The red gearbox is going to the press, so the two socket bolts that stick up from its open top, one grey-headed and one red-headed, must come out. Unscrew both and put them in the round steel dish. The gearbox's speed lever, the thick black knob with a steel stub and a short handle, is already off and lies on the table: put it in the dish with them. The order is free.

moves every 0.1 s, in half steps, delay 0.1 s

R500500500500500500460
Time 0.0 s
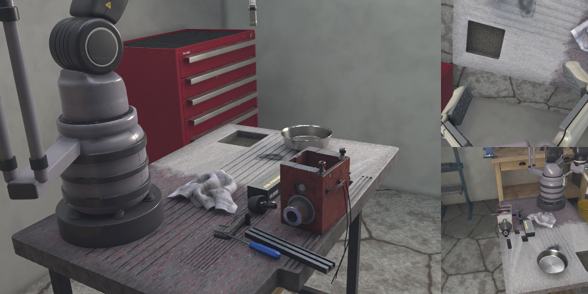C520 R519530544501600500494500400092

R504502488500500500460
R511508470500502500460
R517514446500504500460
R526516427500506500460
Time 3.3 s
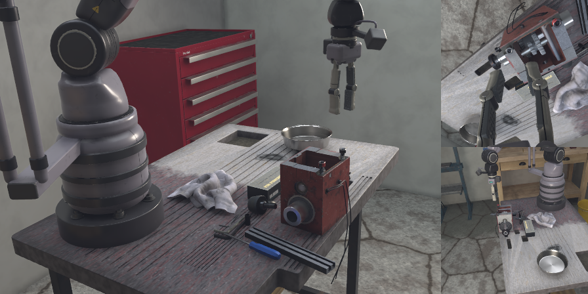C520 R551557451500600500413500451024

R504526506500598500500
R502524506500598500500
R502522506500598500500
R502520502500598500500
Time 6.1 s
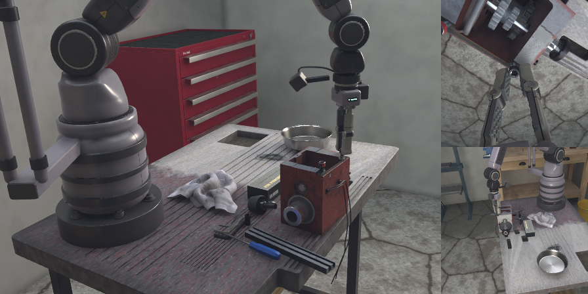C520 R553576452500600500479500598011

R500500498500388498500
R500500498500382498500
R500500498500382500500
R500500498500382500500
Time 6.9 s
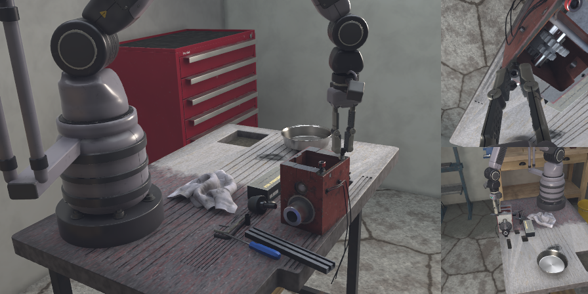C520 R552576453500600501405500468011

R504500498500382498500
R504500498500382498500
R506500498500382498500
R506500498500382498500
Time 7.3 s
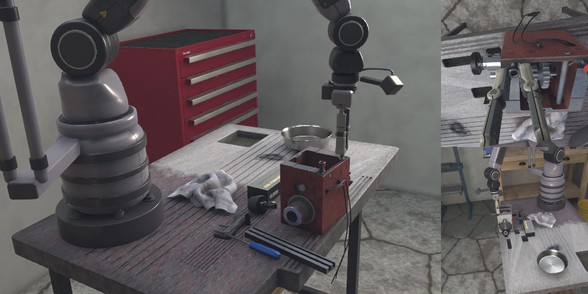C520 R552576452499600500467500406010

R506500500500382496500
R506500500502382496500
R506500500502382498500
R506500502500384498500
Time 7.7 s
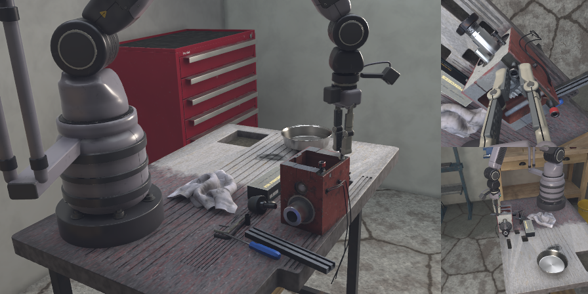C520 R552575452499600500553501415011

R504500502500384496500
R504498502502382496500
R504498502502382498500
R504498502502382498500
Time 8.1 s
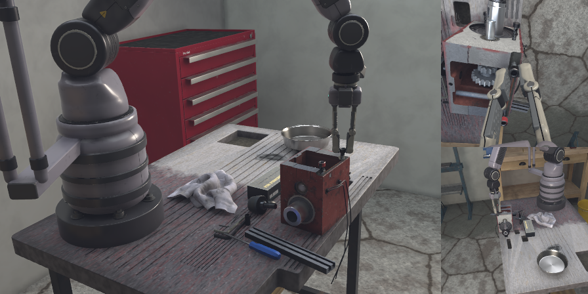C520 R552575452500600500599500489011

R502498502500382498500
R502496502500382498500
R502496502502382500500
R500496502502390500500
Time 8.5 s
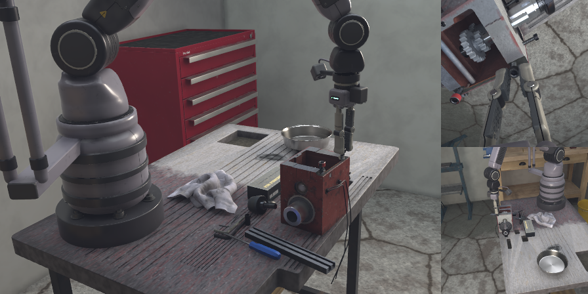C520 R553575452500600500571500571011

R500496502500432498500
hold
hold
hold
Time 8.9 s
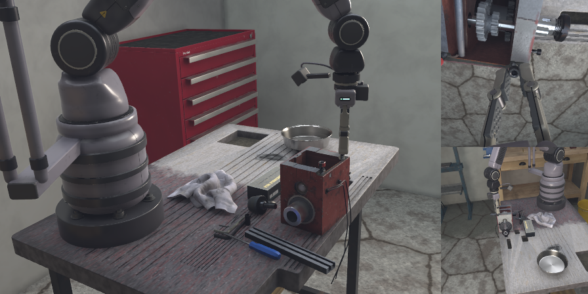C520 R553575452500600500525500597011

R500498500500500500510
R500500500500508500509
R500500500500552500500
R500502500500596502500
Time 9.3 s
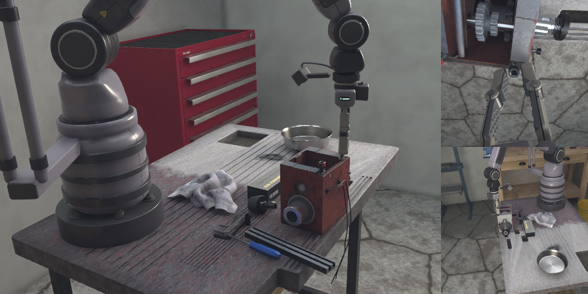C520 R553575452500600500533500595019

R500502500500614502500
R500500500500616500500
R500500500500616500500
R500500500500618500500
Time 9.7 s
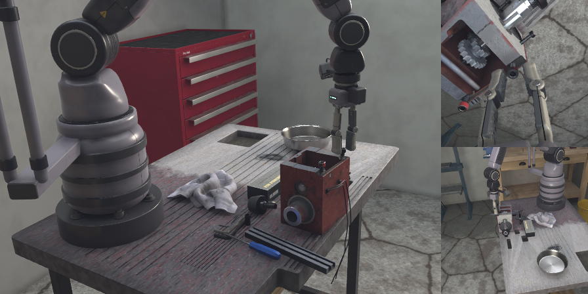C520 R553575452500600500593500537020

R500500500500618500500
R500500500500618502500
R498500500500618502500
R500500500500618500500
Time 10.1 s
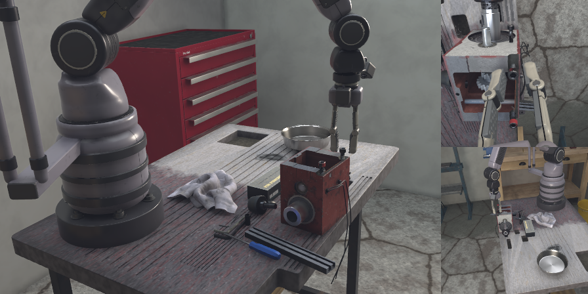C520 R553575452500600500587500450020

R500500500500616500500
R500500500500616502500
R500500500500618502500
R500500500500618500500
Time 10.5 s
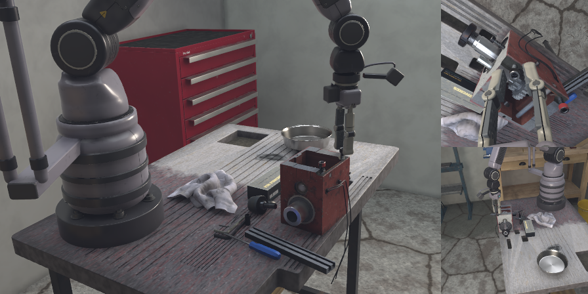C520 R553575452500600500515500401020

R500500500500618500500
R500500500500618502500
R500500498500616502500
R500500498500616500500
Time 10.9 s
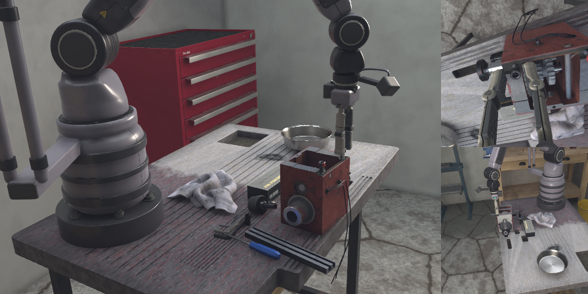C520 R553575452500600500432500427020

R500500500500618500500
R500500500500618502500
R500500500500618502500
R500500500498618500500
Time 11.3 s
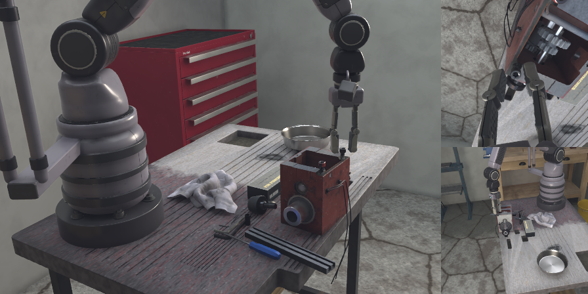C520 R553575452500600501400500507020

R500500500498616500500
R500500500500616500500
R500500500500618500500
R500500500500602500480
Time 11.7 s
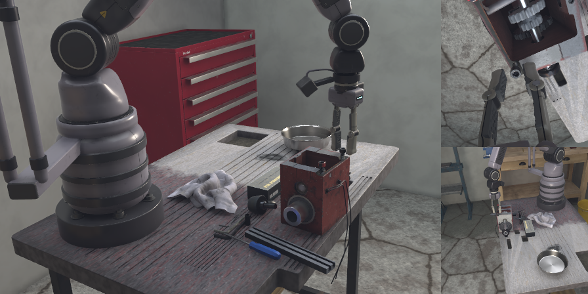C520 R553575452500600500443500582020

R500500502500518500500
R500500500500428500500
R500500500500390500500
R500500498500384500500
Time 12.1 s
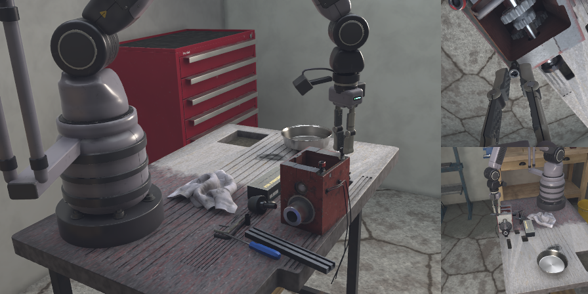C520 R553575453500600500438500579011

R500500498500382500500
R500500498500380498500
R502500496500380498500
R502500496500382498500
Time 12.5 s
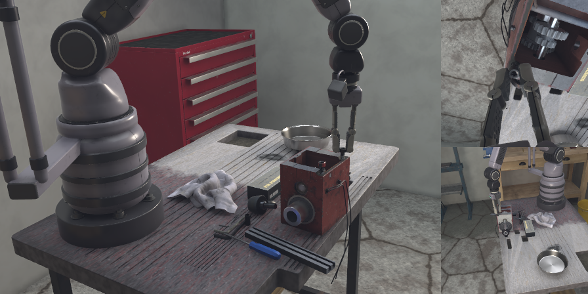C520 R552575453500600500400500501010

R502500496500382498500
R504500496500382498500
R504500498500382498500
R504500498500380498500
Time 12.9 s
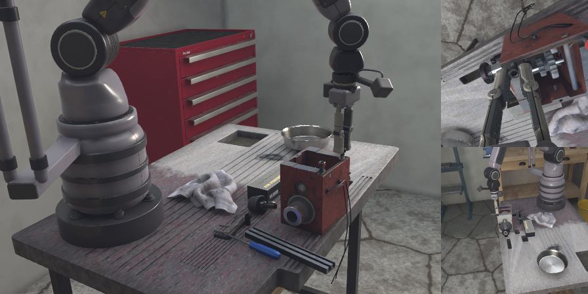C520 R552575453499600501437500423010

R504500498500380498500
R504500498500382496500
R504500498500382496500
R504500500500382498500
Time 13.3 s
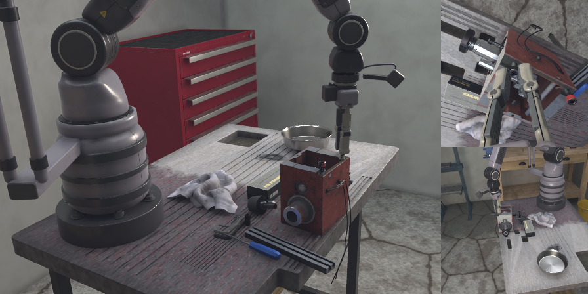C520 R552575452500600500521500402010

R504500500500380498500
R504500500502380498500
R504500500502382498500
R504498502500382498500
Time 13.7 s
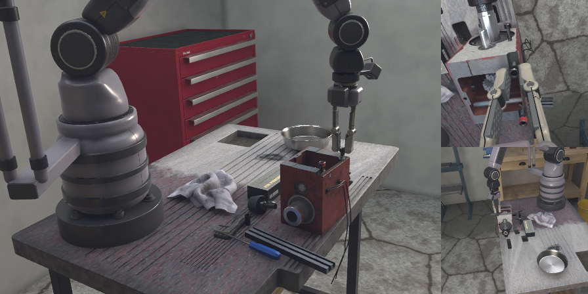C520 R552575452499600500590501456010

R504498502500382498500
R502498502502382498500
R502496502502380498500
R502496502500380498500
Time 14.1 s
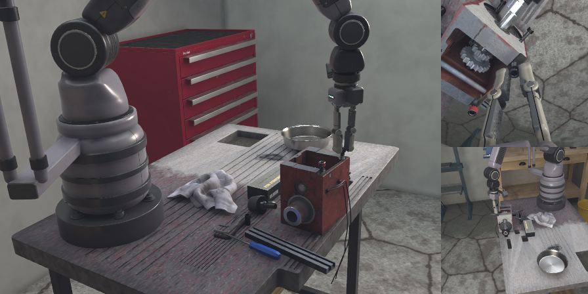C520 R552575452500600500590500543010

R502496502500382498500
R500496502502390500500
R500496500502432500500
R500496500500476500500
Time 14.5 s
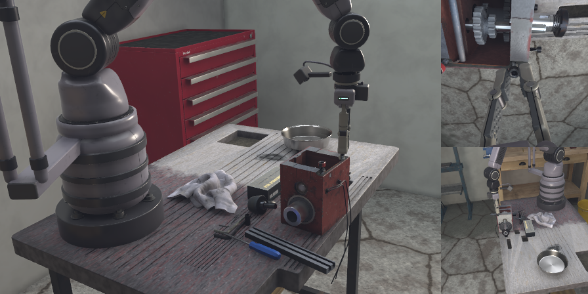C520 R553575452500600500530500595010

hold
hold
R500498500500500500510
R500500500500508500509
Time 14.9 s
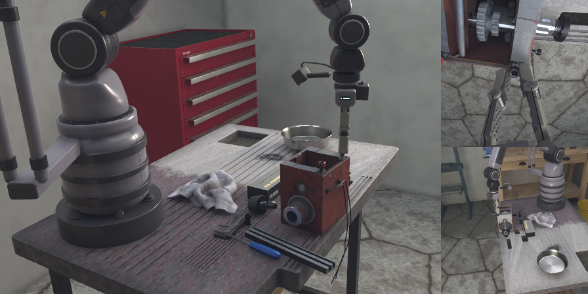C520 R553575452500600500525500597010

R500500500500550500500
R500502500500594500500
R500502500500614500500
R500500500500618500500
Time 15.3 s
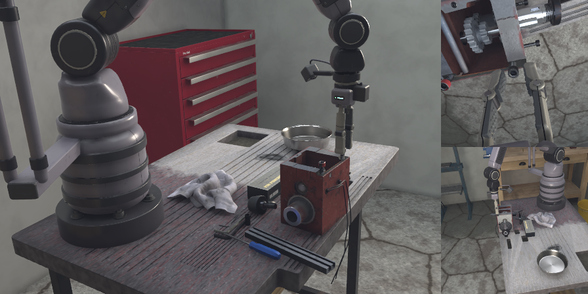C520 R553575452500600500567500574020

R500500500500618502500
R500500500500618502500
R500500500500616500500
R500500500500616500500
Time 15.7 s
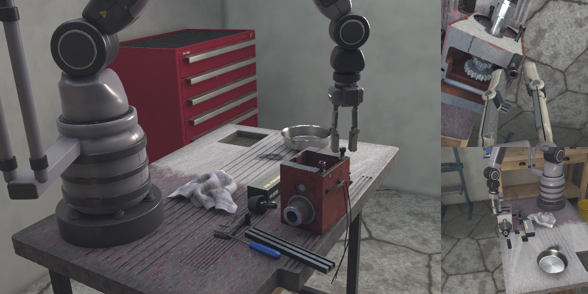C520 R553575452500600500600500493019

R500500500500618502500
R500500500500618502500
R500500500500618500500
R500500500500618500500
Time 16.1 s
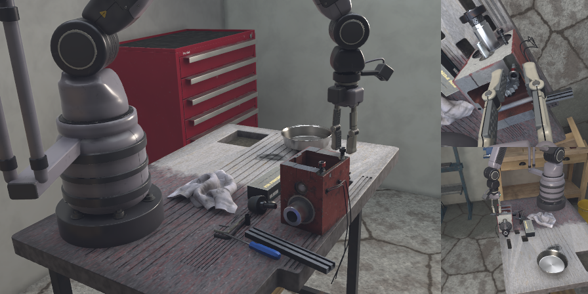C520 R553575452500600500557500418019

R500500500500616502500
R500500500500616502500
R500500500500618500500
R500500500500618500500
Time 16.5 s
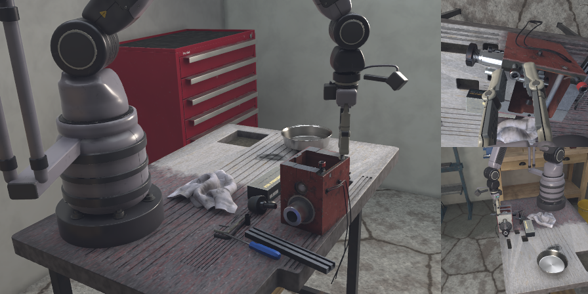C520 R553575452500600500471500404019

R500500500500618502500
R500500500500618502500
R500500500500618500500
R500500500500618500500
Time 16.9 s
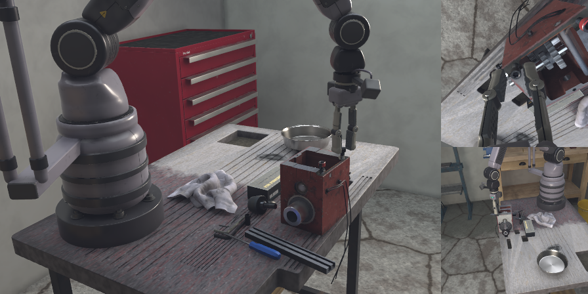C520 R553575452500600500407500463019

R500500500500618500500
R500500500500616502500
R500500500500616502500
R500500500498618500500
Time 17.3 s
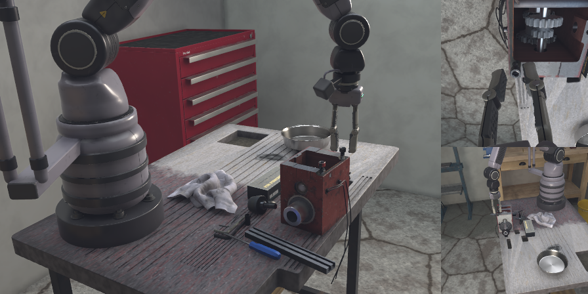C520 R553575452500600501413499550019

R500500500498618500500
R500500500500602500480
R500500500500518500500
R500500500500428500500
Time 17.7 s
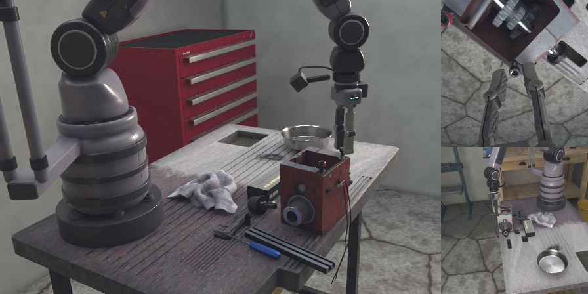C520 R553575452500600500470500595016

R500500500500390500500
R500500498500382500500
R500500498500380498500
R502500496500382498500
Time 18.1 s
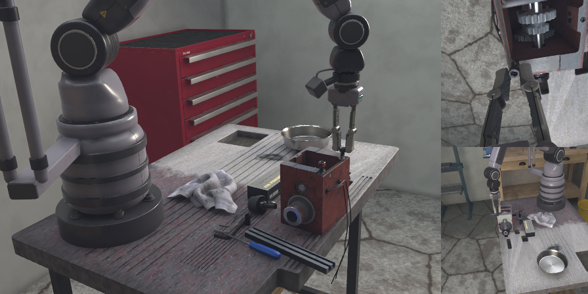C520 R552575453500600500410500544011

R502500496500382500500
R502500496500380498500
R502500496500380498500
R504500496500380498500
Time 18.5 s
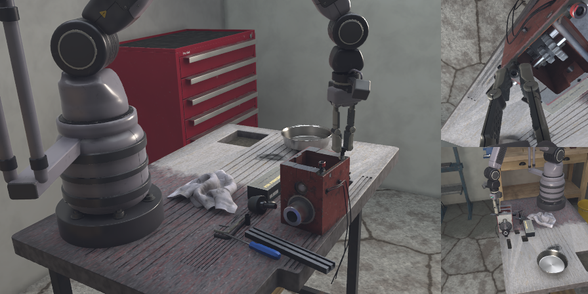C520 R552575453500600501409500458010

R504500496500380498500
R504500498500382498500
R506500498500382498500
R506500498500380496500
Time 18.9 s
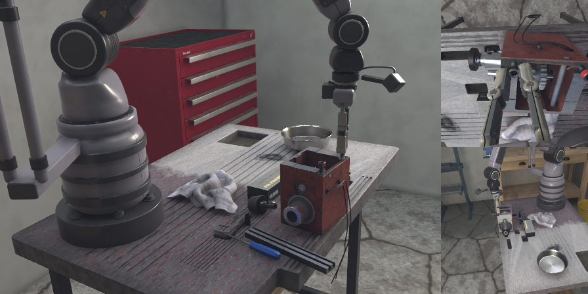C520 R552575452499600500477500403010

R506500498500380496500
R506500500500382498500
R506500500500382498500
R506500500502380496500
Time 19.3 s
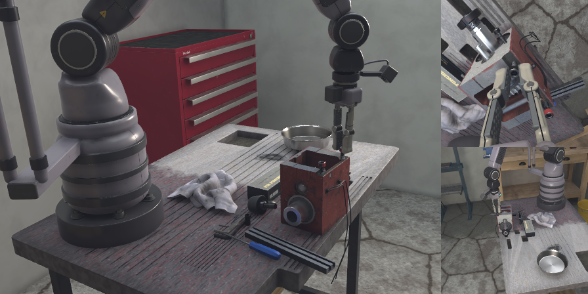C520 R552575452499600500561500421010

R504500500502380498500
R504498502500380498500
R504498502500382498500
R504498502502382498500
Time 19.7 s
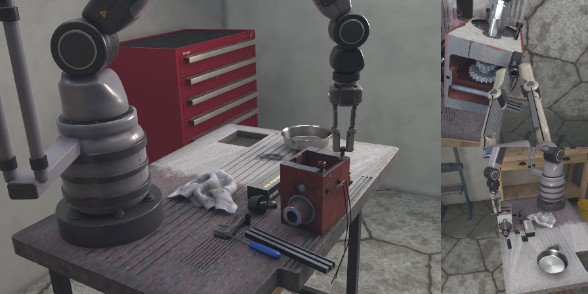C520 R552575452499600500600501499010

R502496502502380498500
R502496502502380498500
R502496502500380498500
R500496502500390498500
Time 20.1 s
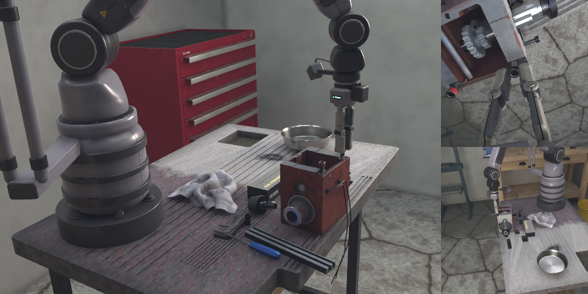C520 R553575452500600500563500578010

R500496500502432500500
hold
R500496500500496500500
hold
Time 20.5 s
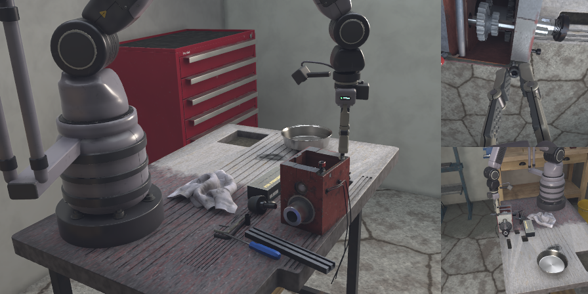C520 R553575452500600501526500597010

R500496500500500500510
R500498500500502500509
R500500500500510500500
R500502500500550500500
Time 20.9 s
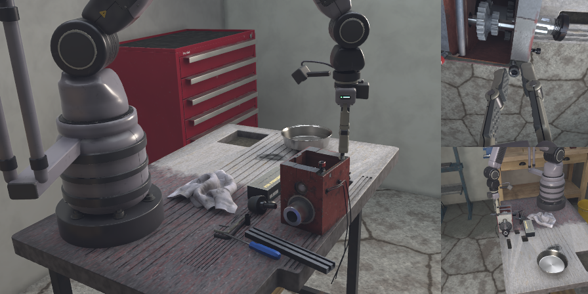C520 R553575452500600500527500596018

R500502500500594500500
R500502500500612502500
R500500500500616502500
R500500500500616502500
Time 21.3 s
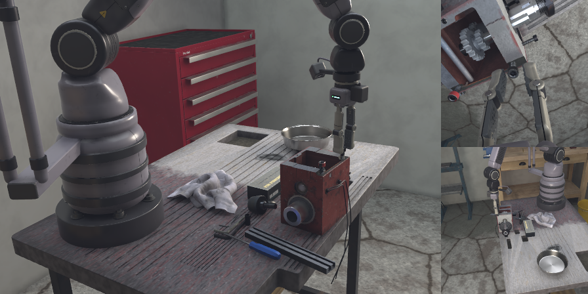C520 R553575452500600500582500557020

R500500500500618500500
R500500500498618500500
R500500500500616502500
R500500500500618502500
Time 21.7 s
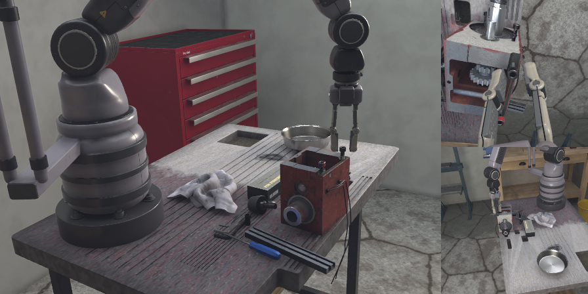C520 R553575452500600500596500471020

R500500500500618502500
R500500500500618500500
R500500500500618500500
R500500500500618500500
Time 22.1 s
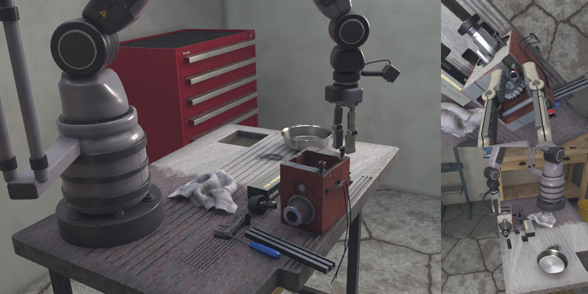C520 R553575452500600500537500407020

R500500500500618502500
R500500500500618502500
R500500500500616500500
R500500500500616500500
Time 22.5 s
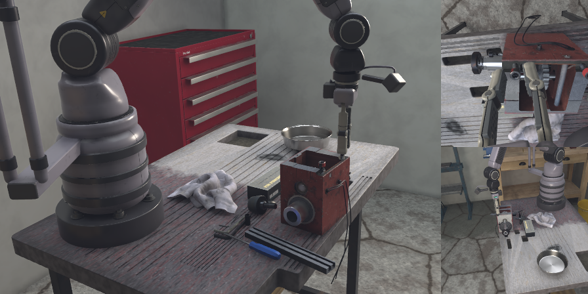C520 R553575452500600500450500413020

R500500500500618502500
R500500500500618502500
R500500500500618500500
R500500500500618500500
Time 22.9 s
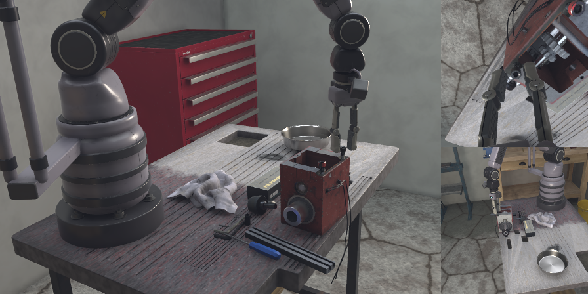C520 R553575452500600500401500485020

R500500500500616502500
R500500500500618502500
R500500500498618500500
R500500500498618500500
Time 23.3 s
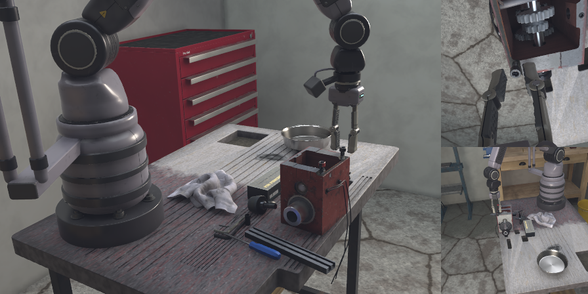C520 R553575452500600501427499568020

R500500500500600500480
R500500500500518500500
R500500500500430500500
R500500500500390500500
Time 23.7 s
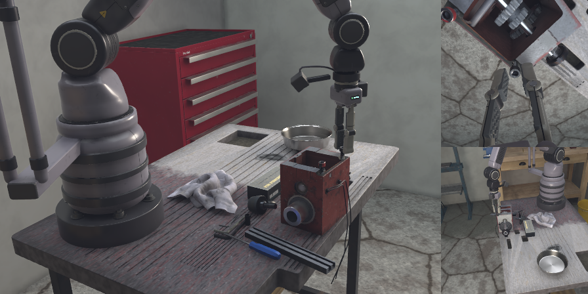C520 R553575452500600500456500590012

R500500498500382500500
R502500498500382498500
R502500498500382498500
R502500496500380498500
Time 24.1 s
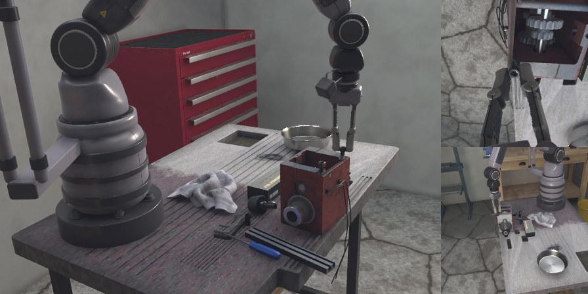C520 R552575453500600500403500524011

R502500496500380498500
R504500496500382498500
R504500496500382498500
R504500498500380498500
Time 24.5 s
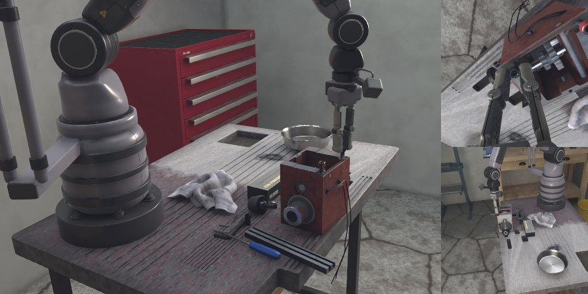C520 R552575453499600501421500439011

R504500498500380498500
R504500498500382498500
R506500498500382498500
R506500498500382498500
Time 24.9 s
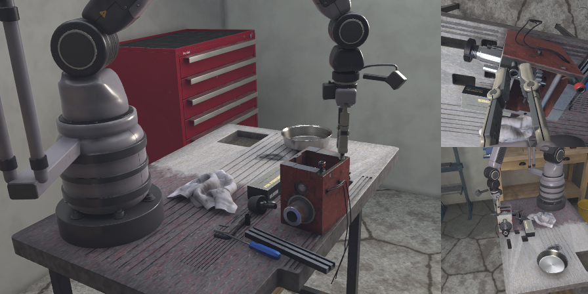C520 R552575452499600500499500400011

R506500500500380496500
R506500500502382496500
R504498500502382498500
R504498500500380498500
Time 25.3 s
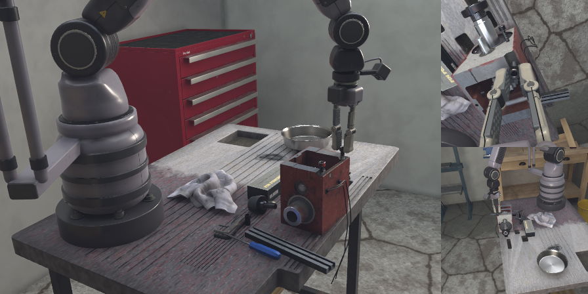C520 R552575452499600500578501437011

R504498502500380498500
R504498502502382498500
R504496502502382498500
R502496502502382498500
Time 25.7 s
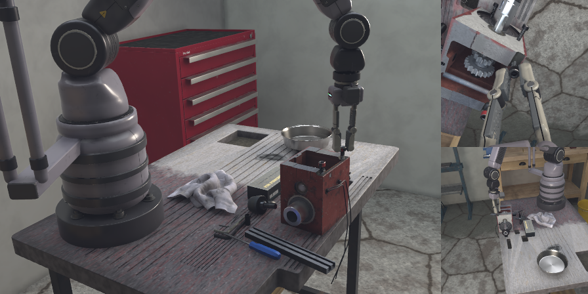C520 R552575452499600500598501522011

R502496502502382498500
R502496502502382498500
R502494500500390498500
R502494500500432498500
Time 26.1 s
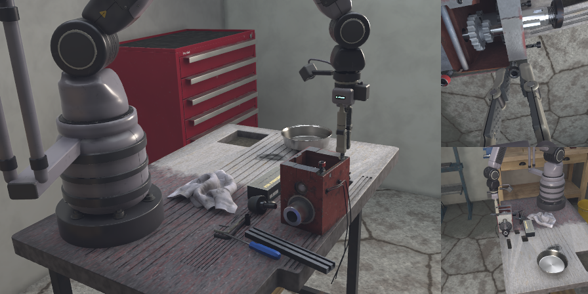C520 R553575452499600500545500590011

R500494500500476498500
hold
hold
R502496500500500500510
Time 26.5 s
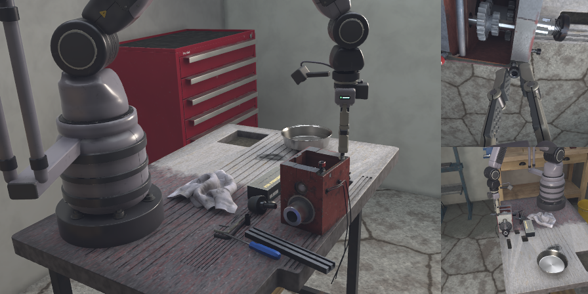C520 R553575452500600500525500597011

R502498500500508500509
R500500500500550500500
R498502500500594502500
R500502500500614502500
